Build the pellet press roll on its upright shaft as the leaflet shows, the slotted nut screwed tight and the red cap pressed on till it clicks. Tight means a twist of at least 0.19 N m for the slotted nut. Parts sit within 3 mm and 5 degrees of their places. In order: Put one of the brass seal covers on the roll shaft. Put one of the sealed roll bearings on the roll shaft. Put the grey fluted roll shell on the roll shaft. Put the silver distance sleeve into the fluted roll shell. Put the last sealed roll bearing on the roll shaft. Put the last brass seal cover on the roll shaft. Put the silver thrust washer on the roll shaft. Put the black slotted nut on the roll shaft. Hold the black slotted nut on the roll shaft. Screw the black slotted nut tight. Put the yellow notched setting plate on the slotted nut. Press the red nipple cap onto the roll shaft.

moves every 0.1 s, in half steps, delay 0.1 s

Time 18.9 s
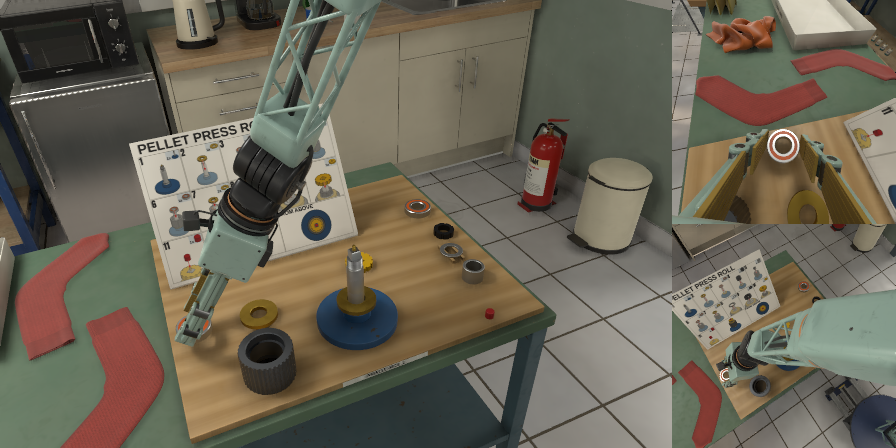C535 R429657415448585499497500600061e528488379

R527388504499498498500
R541392506
R554400509
R573412511497496499500
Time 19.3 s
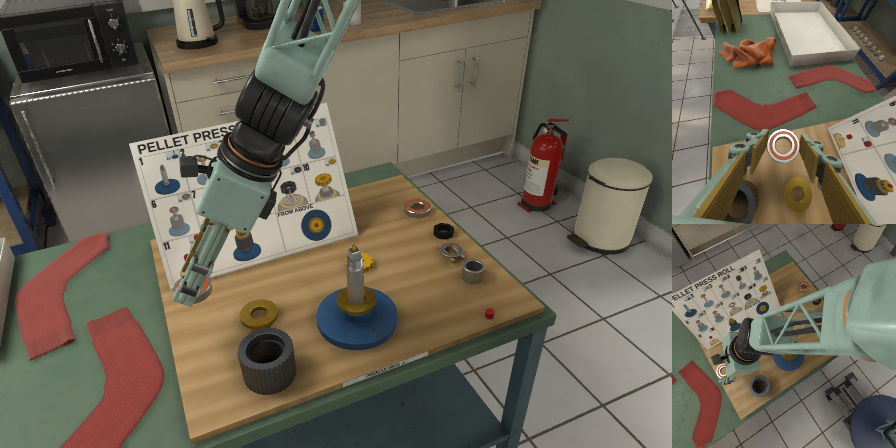C535 R435635416448586499497499600061e538470374

R587426513
R599448517
R606464517499498498500
R612482515
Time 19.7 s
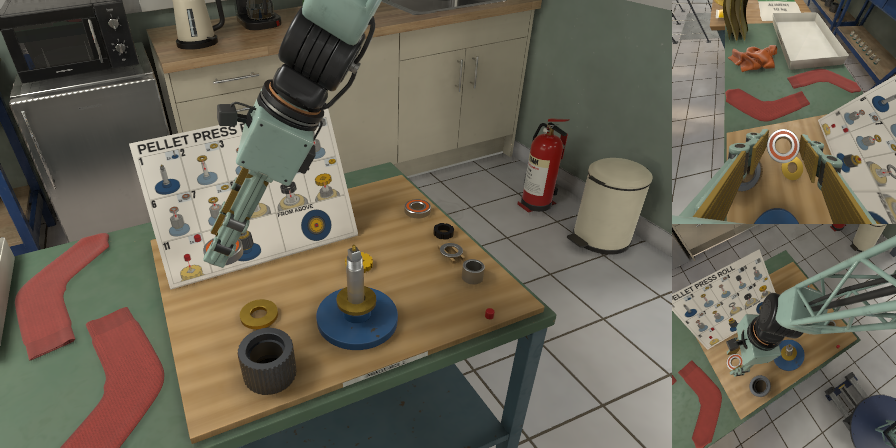C535 R452619418448585498496500600061e553454374

R618492516498498497500
R616500517
R615504516498496497500
R612502515
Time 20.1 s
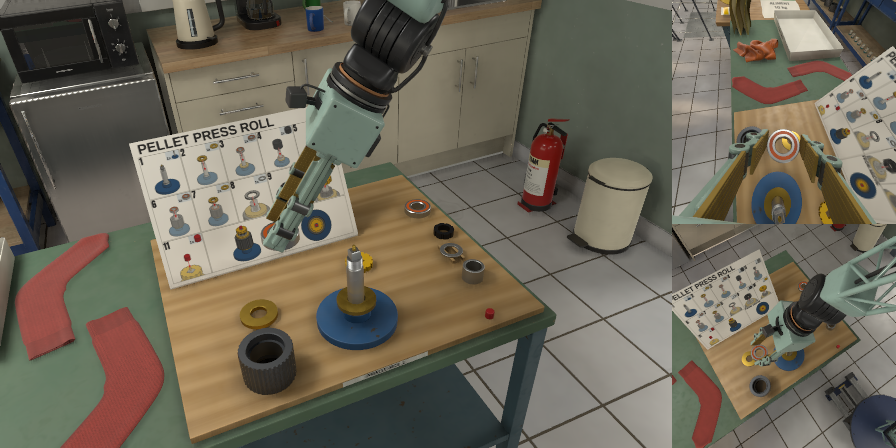C535 R475616422447585498495499600061e566446378

R609504515
R591514513
R569524508
R538532503
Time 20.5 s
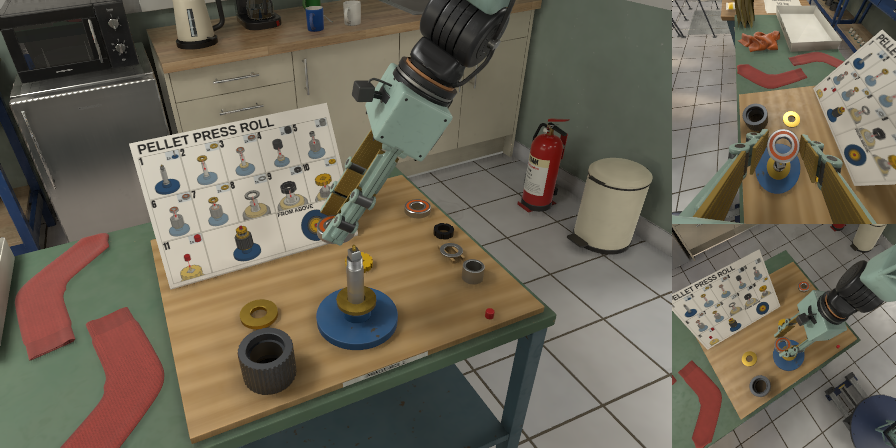C535 R496617425447585497494499600061e578443383

R516528501
R503518501
R500508500501500497500
hold
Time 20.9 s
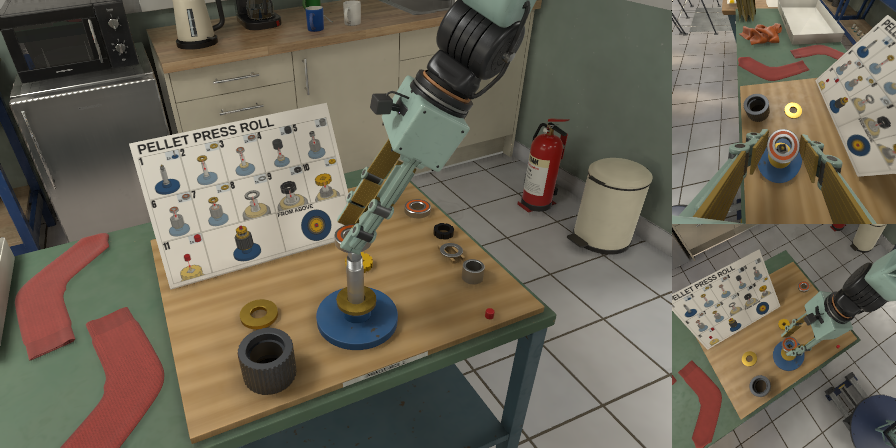C535 R501623426448585496493500600061e578445387

hold
R502514499
R502530499
R500544500
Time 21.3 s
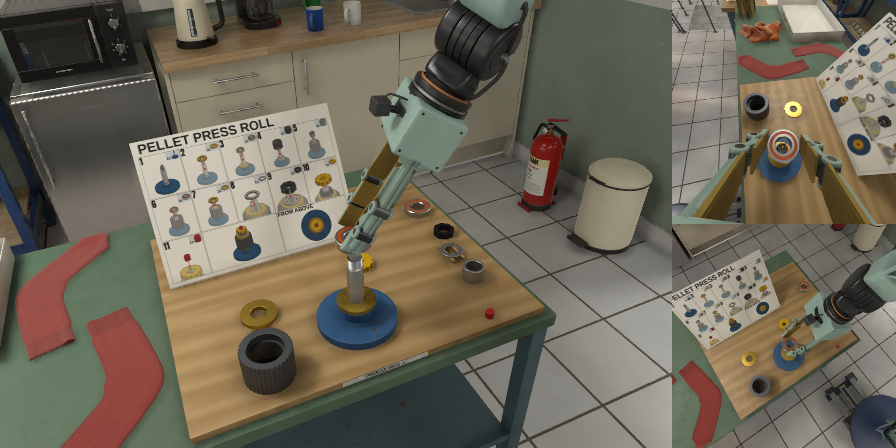C535 R501624426449586497493500600061e577446387

R501548502
R501542502
R500534500
R502524499
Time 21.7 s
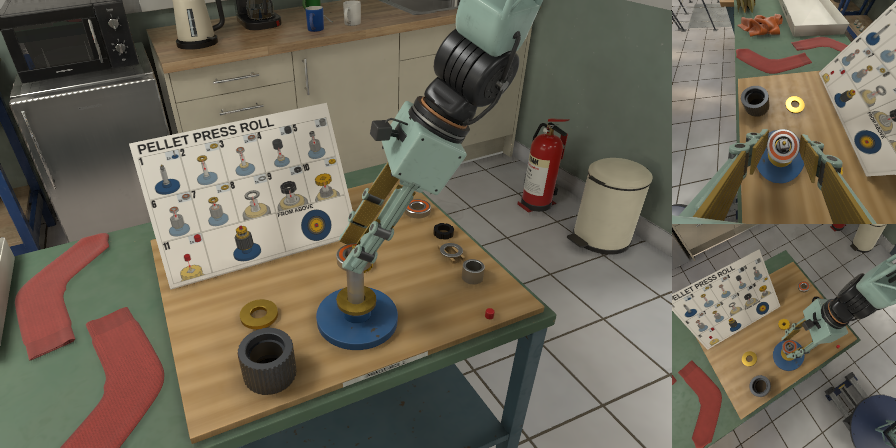C535 R501633426449586496493500600061e574452392

R502526499
R500542500
R500558500
R500564500
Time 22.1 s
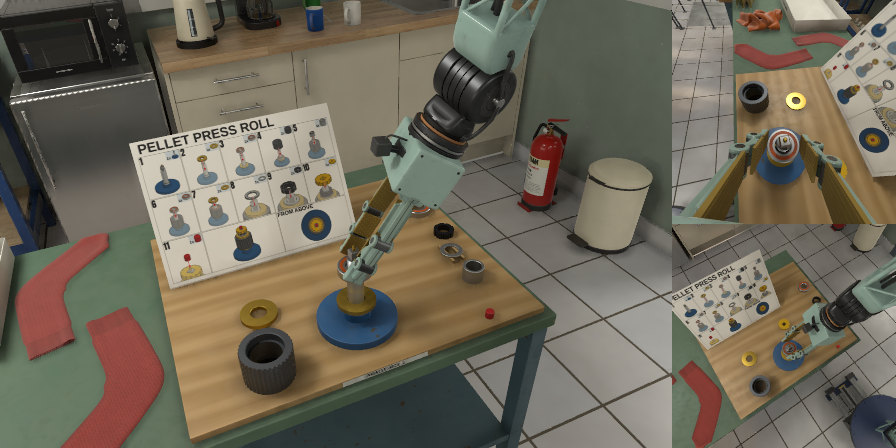C535 R501640426449586496493500600061e571457395

R500556500
R502540499
R502528499502500499523
R502512499
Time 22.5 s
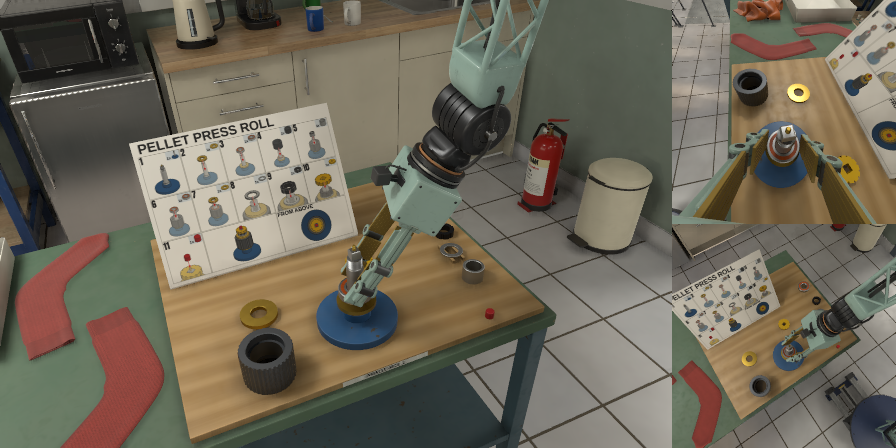C535 R501652426449586496493500600061e567467401

R500506500500500500500
hold
hold
hold
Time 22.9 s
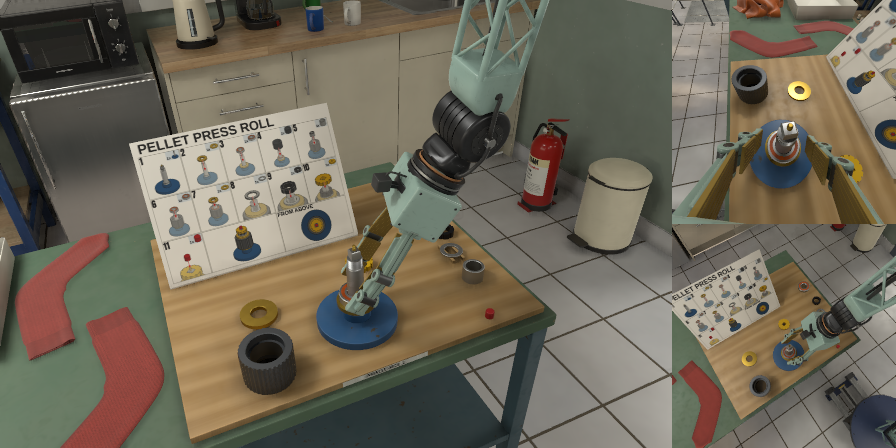C535 R501654426448586496493500600084e566468402

hold
hold
R500474500
R500448500502496499500
R502424499508476502500
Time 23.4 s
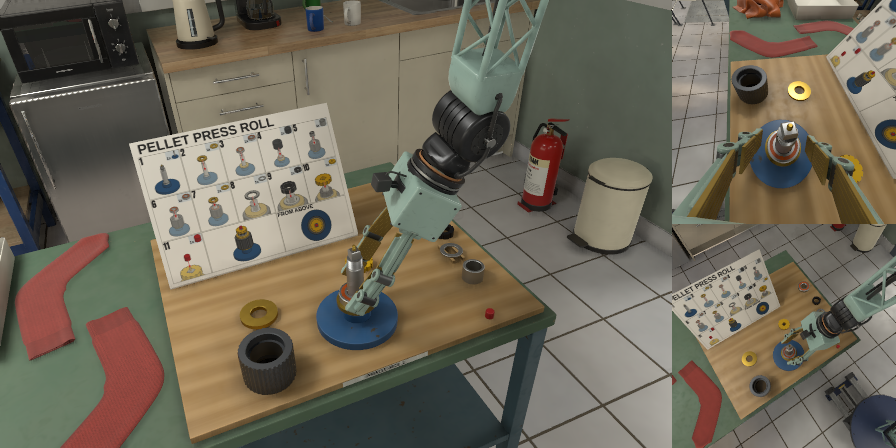C535 R501652426448586496493500600084e566467401

R499420498516452501500
R492418496519438499500
R484420487520432498532
R467436474523428494500
